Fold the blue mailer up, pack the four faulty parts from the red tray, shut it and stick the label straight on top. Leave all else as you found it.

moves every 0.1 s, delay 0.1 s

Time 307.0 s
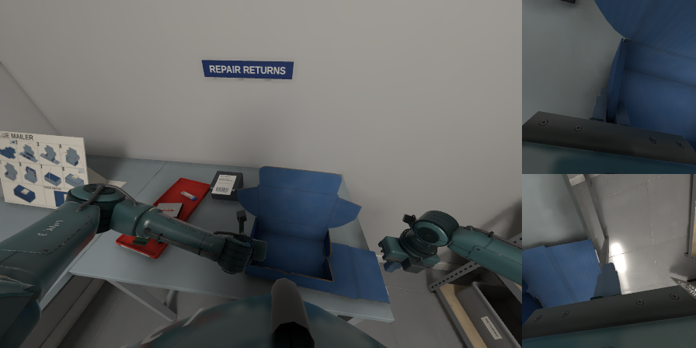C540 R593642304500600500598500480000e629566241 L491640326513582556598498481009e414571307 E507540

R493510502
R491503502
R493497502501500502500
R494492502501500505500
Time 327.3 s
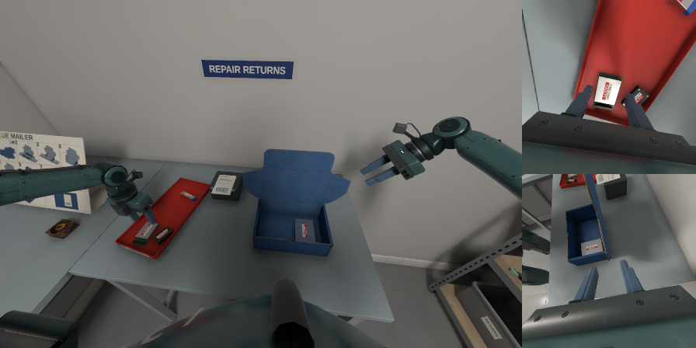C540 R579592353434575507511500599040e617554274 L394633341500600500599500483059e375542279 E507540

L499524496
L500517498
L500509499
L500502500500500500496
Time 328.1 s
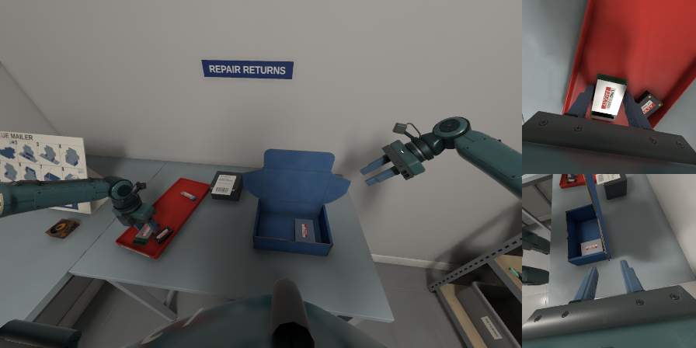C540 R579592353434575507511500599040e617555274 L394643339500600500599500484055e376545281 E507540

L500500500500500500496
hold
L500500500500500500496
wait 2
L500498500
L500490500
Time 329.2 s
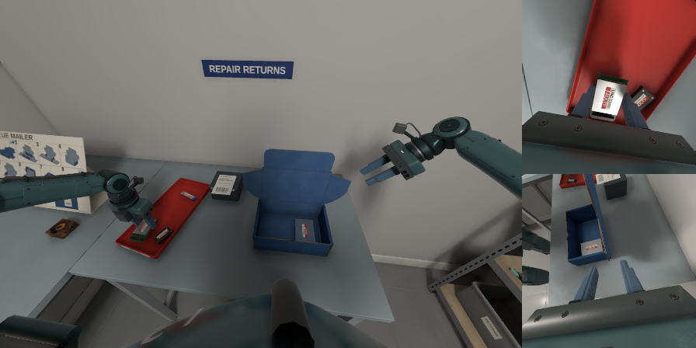C540 R579592353434575507511500599040e618555274 L395635340500600500599500484047e374543278 E507540

L556479501499499500500
L566489502
L567492502
L568492502500499499500e526494534
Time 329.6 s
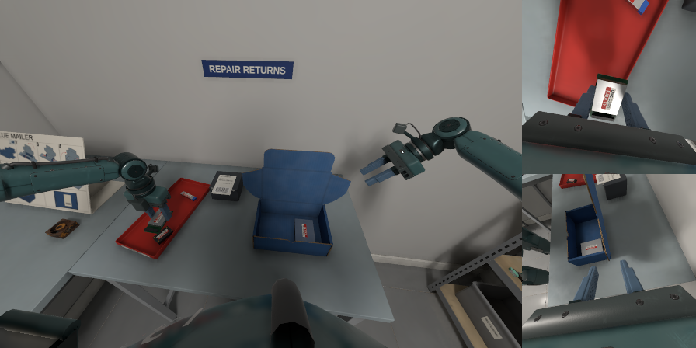C540 R579592353434575507511501599040e617555274 L419624341499600500599501485047e380540287 E507540

L568493501e532494537
L568492502e535495536
L568493502e539498535
L567493502500499499500e543499533
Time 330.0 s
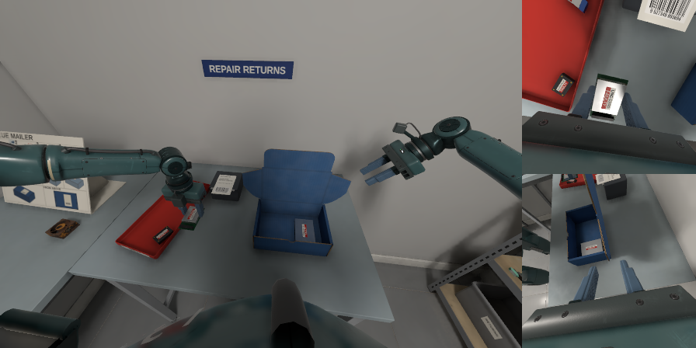C540 R579592353434575507511500599040e617554274 L444621342500600500599500486047e390538298 E507540

L568494502e547498531
L568495502500499499500e551500528
L568496502500499500500e555503525
L567498502500499500500e556504520
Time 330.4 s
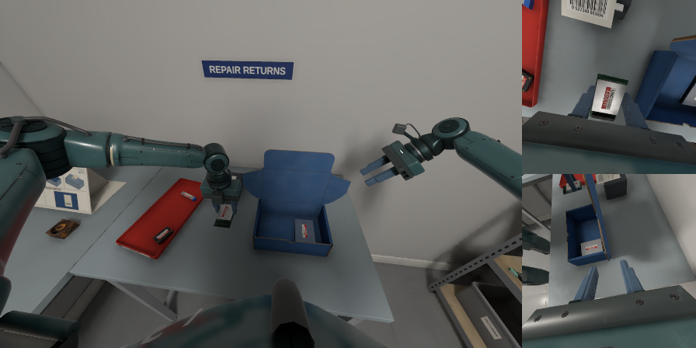C540 R579592353434575507511500599040e617555274 L472619343500600500599500487047e410538311 E507540

L567500503e559506516
L568501503e560509511
L566501503e561507506
L554501501
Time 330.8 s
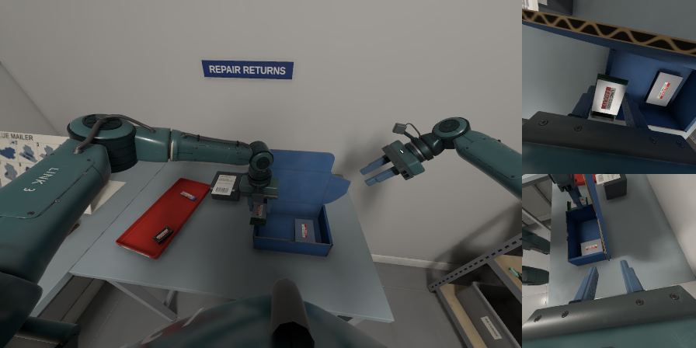C540 R579592353434575507511500599040e617555274 L504619344500600499599500488047e441541319 E507540

L538500502501499499500
L519500501
L506501501500500500500
hold
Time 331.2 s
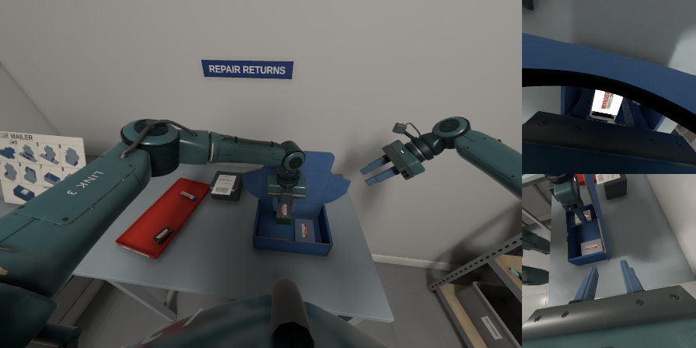C540 R579592353434575507511500599040e617554274 L518619344500600500599500489047e451543318 E507540

hold
L499508499
L499518499
L499531498
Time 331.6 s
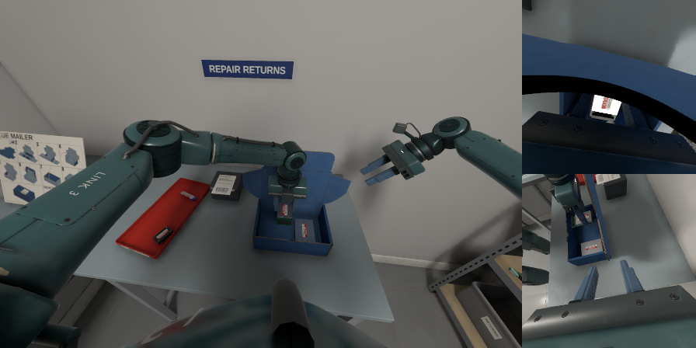C540 R579592353434575507511500599040e617555274 L518620344500600500599500489047e451544318 E507540

L500539498
L500543497
L500538498e508520496
L499528499
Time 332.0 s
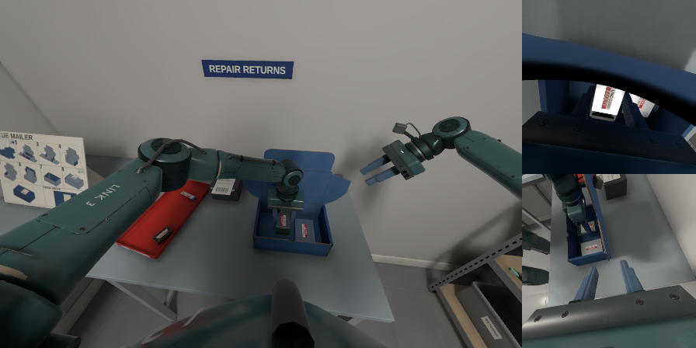C540 R579592353434575507511500599040e617555274 L517637343500600500599500489047e454555317 E507540

L500516500
L500507500
L500501500500500499512
hold
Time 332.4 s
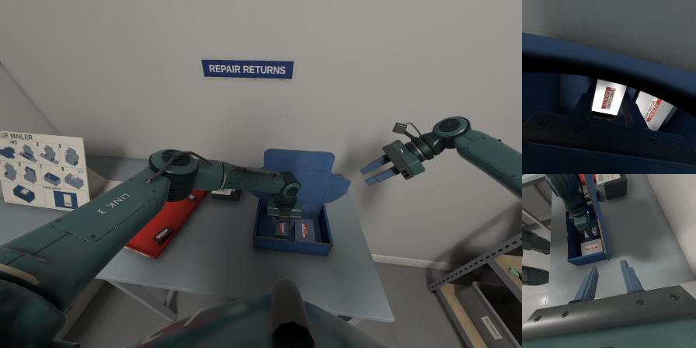C540 R579592353434575507511500599040e617554274 L517643343500600500599500489047e455557316 E507540

L500500500500500500500
hold
hold
hold
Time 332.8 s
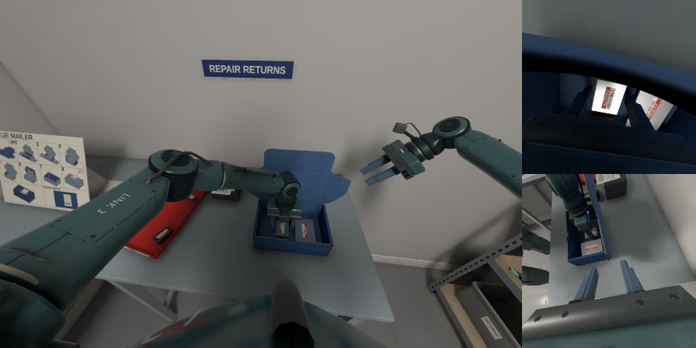C540 R579592353434575507511500599040e617554274 L517643343500600500599500489059e455557316 E507540

L500489500
L500477500
L499462501
L497453500500500500516e488469505
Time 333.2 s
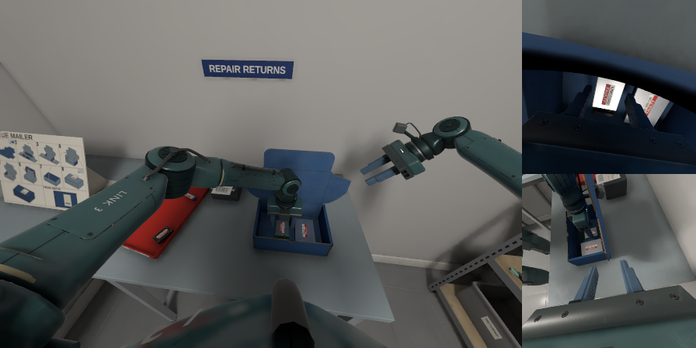C540 R579592353434575507511500599040e617554274 L517637343500600500599500489059e452552317 E507540

L489451499500498500500
L476458498500495500500
L457475497499490500500
Re500501500 L442491496499487500500e445486497
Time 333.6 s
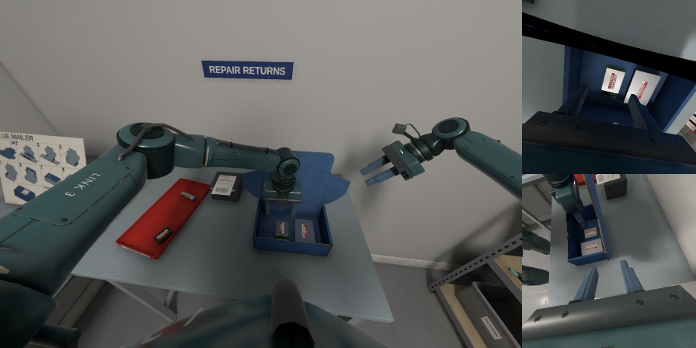C540 R579592353434575507511500599040e617555274 L510619343501600501600499494075e440541319 E507540

L434501495499486501500e441490492
L433502495500486500500e441492487
L434503495500485500500
L435505495499483500500
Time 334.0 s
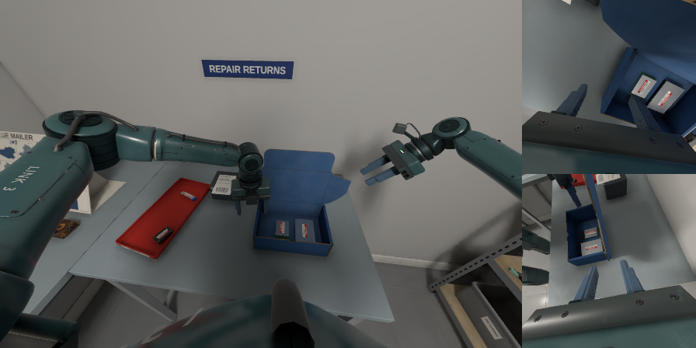C540 R579592353434575507511500599040e617555274 L487618341501600501599499511075e421538316 E507540

L435507496499481500500
L435510496499480501500e452502472
L436512495500479501500e457501470
L436513496500478501500e459502467
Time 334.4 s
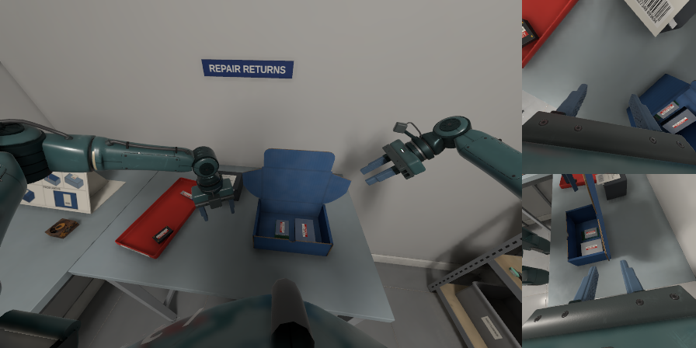C540 R579592353434575507511500599040e617555274 L460621339501600500593499537075e399538305 E507540

L436513496500478500500e461505464
L436512496499478500500e466506464
L436513496500478500500e472505464
L438513496500478501500e476504467
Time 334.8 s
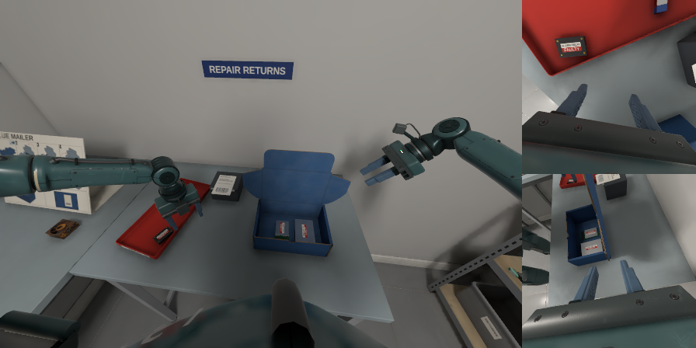C540 R579592353434575507511500599040e617555274 L433627337501600500577499564075e383540291 E507540

L449510497500482501500
L463507498500487500500
L481504499500494500500
hold
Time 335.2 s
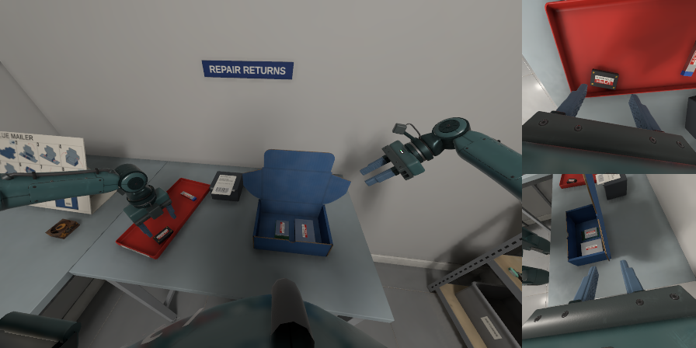C540 R579592353434575507511500599040e617555274 L411631335501600500556500583075e375542278 E507540

hold
hold
hold
L500505500
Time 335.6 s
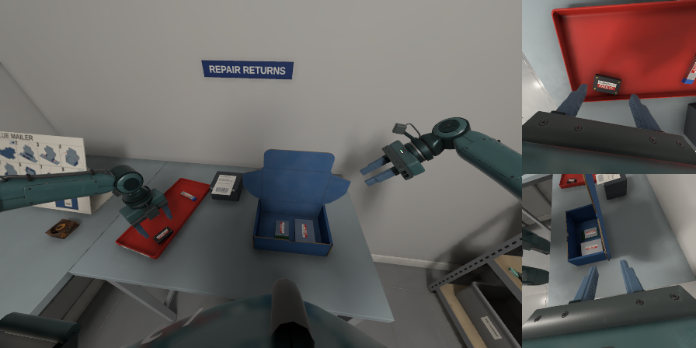C540 R579592353434575507511500599040e617555274 L410631335500600500556500583075e374542279 E507540

L500512499
L500521498500499500500
L500526498
L500524498
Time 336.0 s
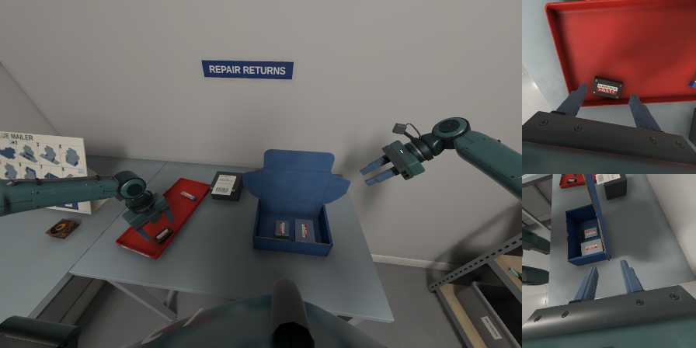C540 R579592353434575507511500599040e617555274 L410639334500600500556500583075e376544281 E507540

L500517499
L500509499
L500503500500500500496
hold
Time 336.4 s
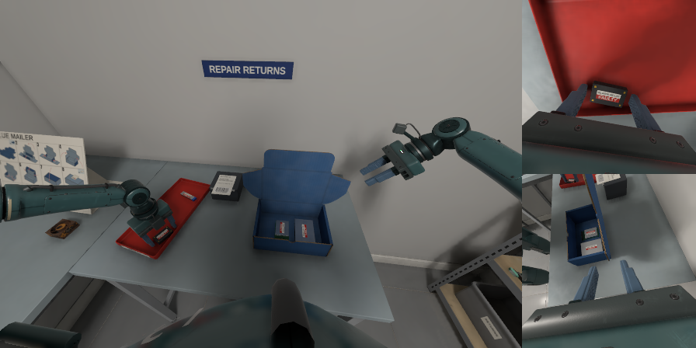C540 R579592353434575507511500599040e617555274 L410644334500600500556500583072e377546282 E507540

L500499500500500500496
hold
L500500500500500500496
hold
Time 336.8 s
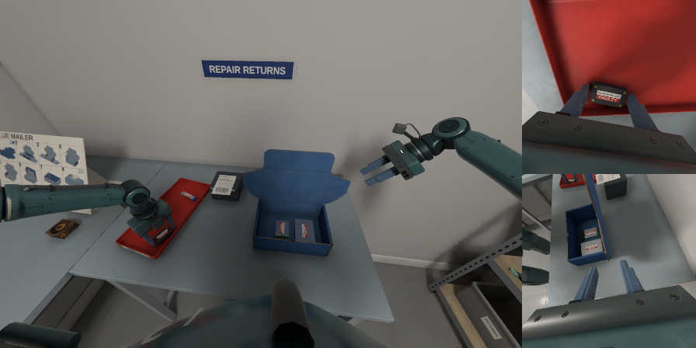C540 R579592353434575507511500599040e617555274 L410643334500600500556500583064e377546282 E507540

L500500500500500500496
hold
L500500500500500500496
hold
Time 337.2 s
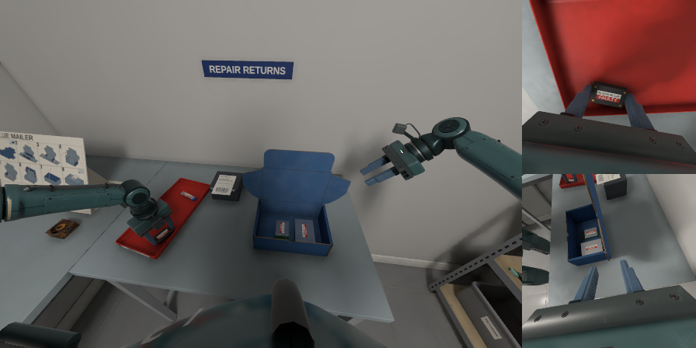C540 R579592353434575507511500599040e617555274 L410643334500600500556500583058e377546282 E507540

L500500500500500500496
hold
L500499500
L500490500
L501479501
L508465501500499500500e495487494
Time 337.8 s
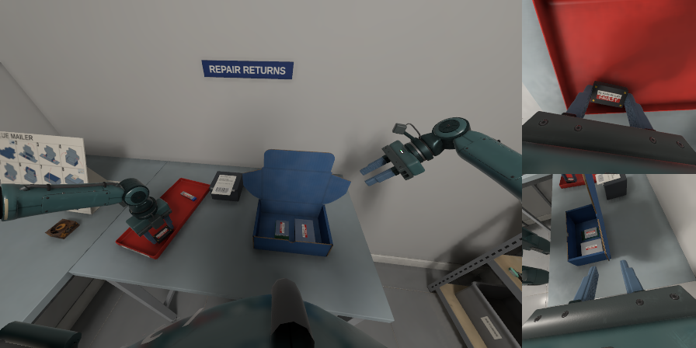C540 R579592353434575507511500599040e617555274 L410641334500600500555500583057e376546281 E507540

L519457501500497500500
L538464502500494500500
L555478504499492500500
L565487505499491500500e527493538
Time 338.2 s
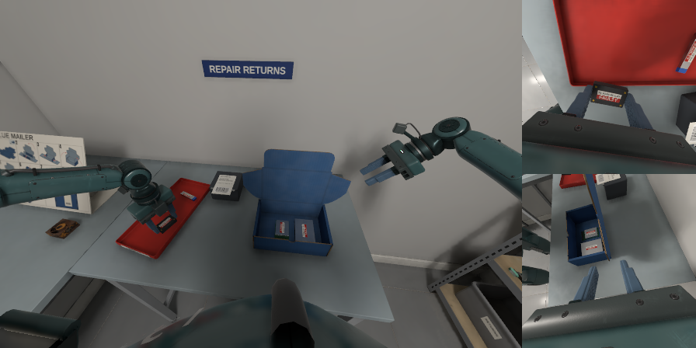C540 R579592353434575507511500599040e617555274 L425625335500600500549500587057e378540285 E507540

L567490504499490500500e532493540
L567490504500490499500e537495539
L567491504500489499500e540497537
L567492504500489500500e544499535
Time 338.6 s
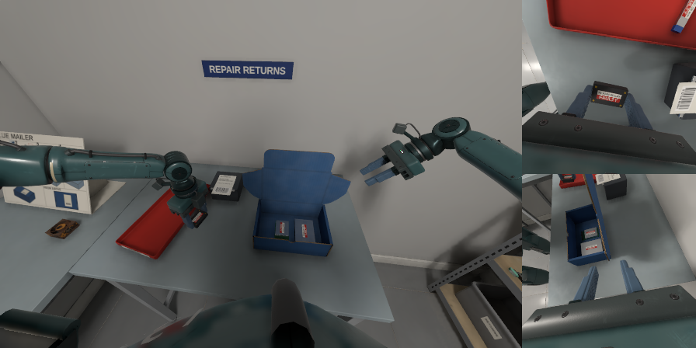C540 R579592353434575507511500599040e617554274 L449621337500600500538500593057e389538297 E507540

L568492505500490500500e549497533
L567495504500490499500e554500530
L567496505500490499500e555501525
L567499504500491500500
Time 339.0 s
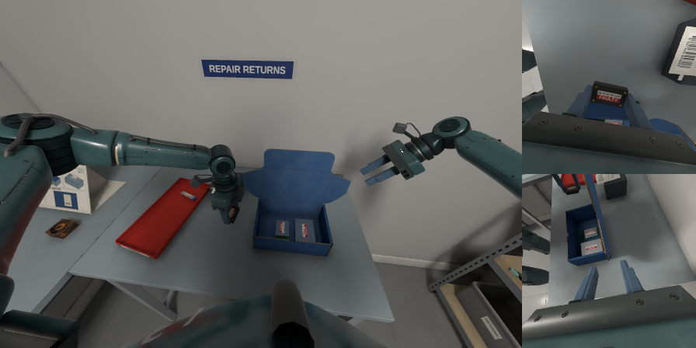C540 R579592353434575507511500599040e617555274 L477619339500600500524500597057e409537311 E507540

L566501505500492500500
L554502504500493499500
L538501503501495499500
L519500501
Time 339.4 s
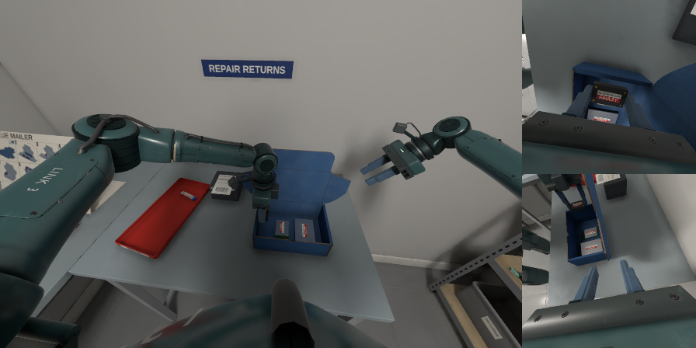C540 R579592353434575507511500599040e617554274 L503619341500600499512501599057e435541318 E507540

hold
L500500501
hold
L500501500
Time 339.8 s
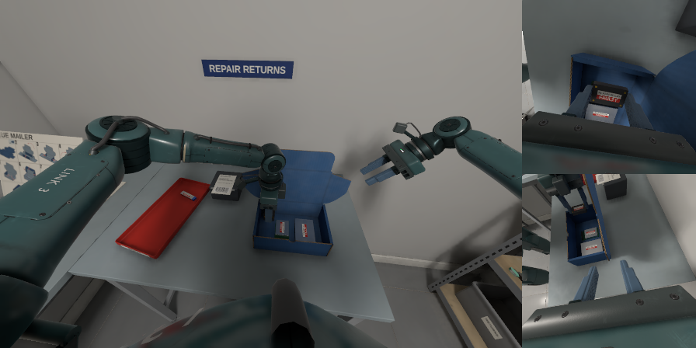C540 R579592353434575507511500599040e617555274 L505619341500600500512500599057e437541319 E507540

L500508500
L499518500e503507500
L499531500e506514500
L499540500e506521499
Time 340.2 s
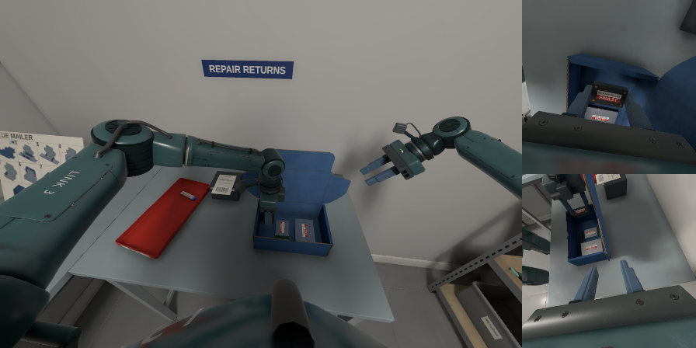C540 R579592353434575507511500599040e617555274 L504624341500600500512500599057e438543319 E507540

L499543499e507525498
L500538500e509522498
L500528500
L500517500
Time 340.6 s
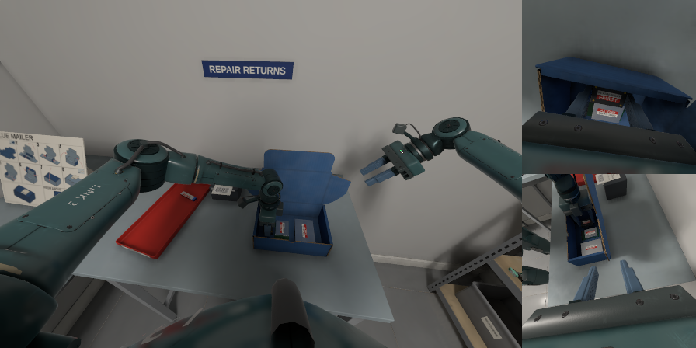C540 R579592353434575507511500599040e617555274 L504641341500600500512500599057e441552318 E507540

hold
L500502500500500500512
hold
hold
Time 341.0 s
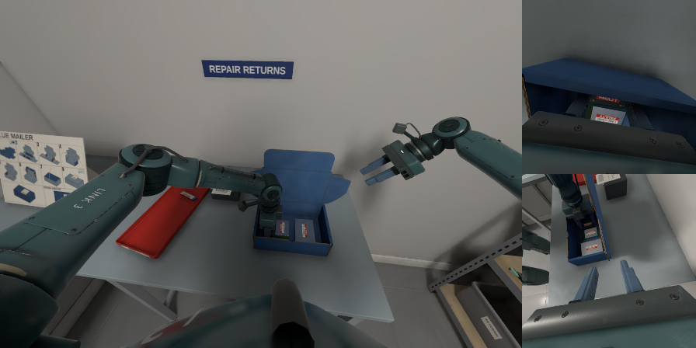C540 R579592353434575507511500599040e617555274 L504644341500600500512500599066e442555318 E507540

hold
hold
hold
L500488500
L500475500
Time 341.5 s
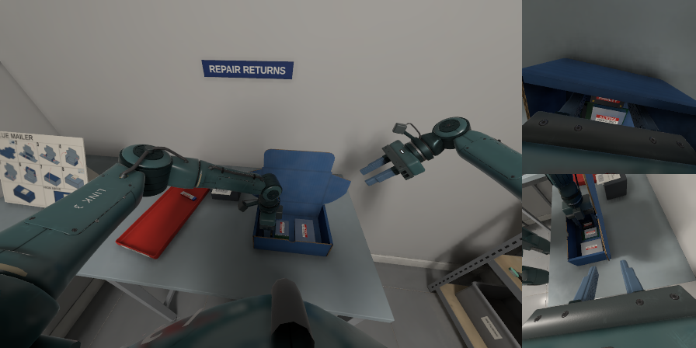C540 R579592353434575507511500599040e617555274 L504644341500600500512500599069e442555318 E507540

L500460500
L497451500500500500496e487469502
L485451501500501501500
L470460502500503501496
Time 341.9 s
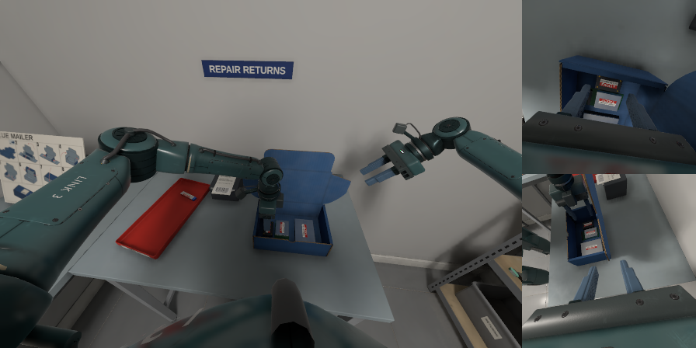C540 R579592353434575507511500599040e617555274 L503626341500600501512499599065e438546318 E507540

L452479503500505502500
L438494505500507503496e452489489
L433504511500507503500e453493486
L435506519501508503496
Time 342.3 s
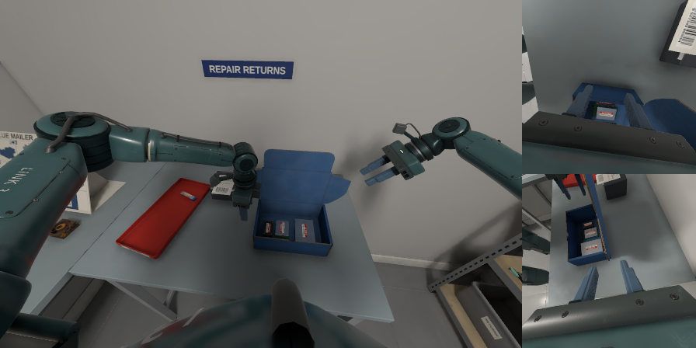C540 R579592353434575507511500599040e617555274 L482619343497600501520500598057e422538316 E507540

L438508527501508503500
L441510534501507503496
L443512539501507503500
L445513540501508503496e492507496
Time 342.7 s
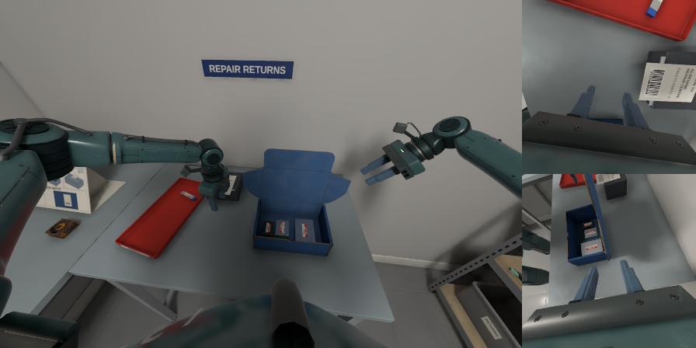C540 R579592353434575507511500599040e617555274 L454623357494600503531499595049e405540309 E507540

L446512541501508503500
L446511541501508503496
L446512541502507503500
L448512540502507503496
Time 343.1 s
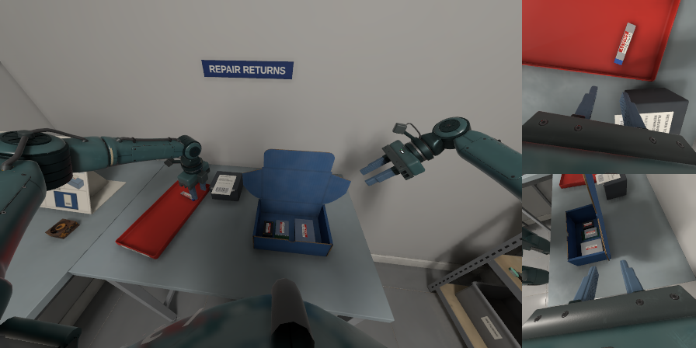C540 R579592353434575507511500599040e617555274 L431628373490599504541500591041e405545309 E507540

L457510533501506503500
L469507524501505502500
L485503513
L495501505501501501500
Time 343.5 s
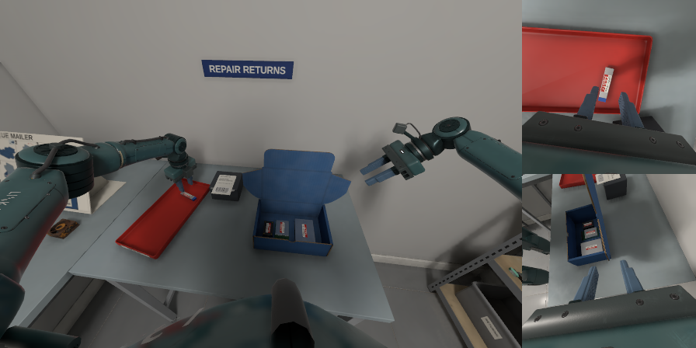C540 R579592353434575507511500599040e617555274 L417631383488599506547500588037e409550310 E507540

hold
L501500500500500501497
L501500500500500500500
L500501500
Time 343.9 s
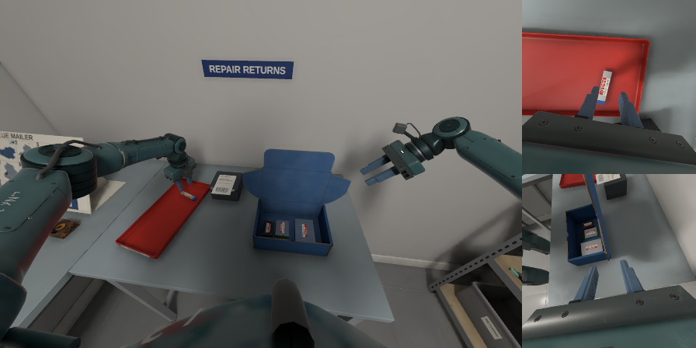C540 R579592353434575507511500599040e617555274 L417631383488599506547500588034e410551311 E507540

L500506498
L500512496e500501499
L500521495
L500526495
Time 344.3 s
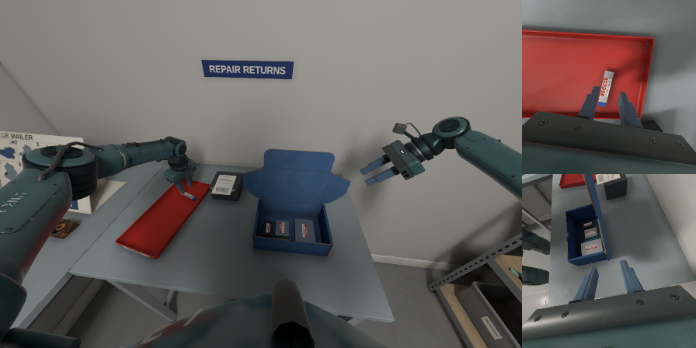C540 R579592353434575507511500599040e617555274 L417636382488599506547500588034e410552311 E507540

L500524496
L501517498
L501508500
L500503500500500500496
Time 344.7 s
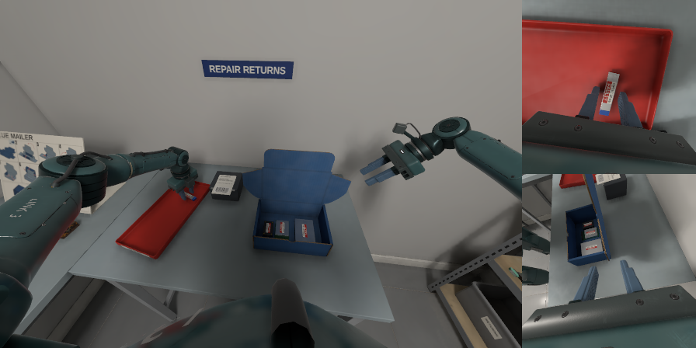C540 R579592353434575507511500599040e617555274 L417643381488599506547500588034e412556311 E507540

hold
L500500500500500500496
L500500500500500500496
L500500500500500500496
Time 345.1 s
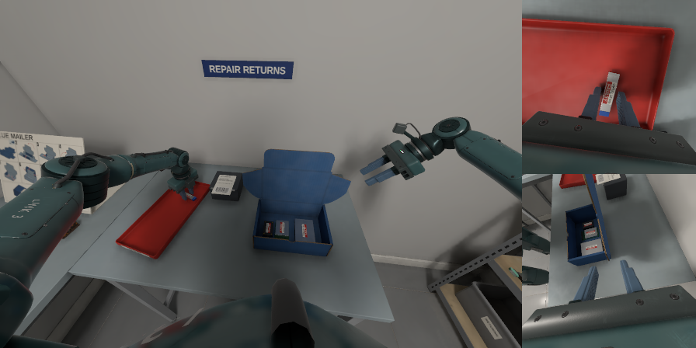C540 R579592353434575507511500599040e617555274 L417643381488599506547500588026e412557311 E507540

L500500500500500500496
L500500500500500500496
L500500500500500500496
L500500500500500500496
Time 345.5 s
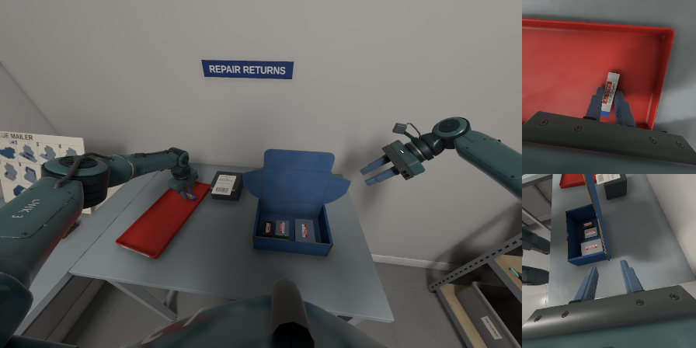C540 R579592353434575507511500599040e617555274 L417643381488599506547500588018e412557311 E507540

L500500500500500500496
hold
L500500500500500500496
L500498500
L500488500
L501476499
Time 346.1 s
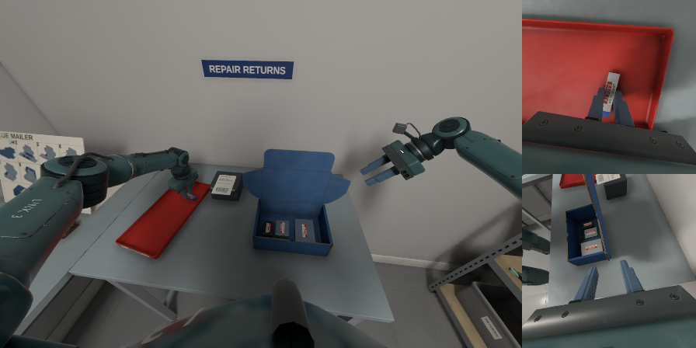C540 R579592353434575507511500599040e617555274 L417643381488599506547500588017e412557311 E507540

L508463494500499500500
L519457486500497500500e481466494
L536465474500495500500
L550479464499493500500
